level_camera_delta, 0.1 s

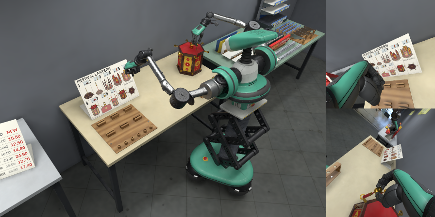R 289 995 1764, 0 100 -1, -82 -1 -57, 11, tips 15 35 123, 23 61 125, 7 62 125, -10 42 56, -22 42 51. L -170 994 1335, 0 100 1, 91 1 -42, 0, tips 21 -44 80, 17 -46 124, 6 -44 74, -10 -40 67, -22 -39 60. Base. Camera 1323, 2 69 72, 100 -3 0

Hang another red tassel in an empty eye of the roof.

R497501498500500500489t501506499i499497499m499494497r500500500l500500500 L500500500500500500500t500500500i500499500m500500500r500500500l500500500 B500500500
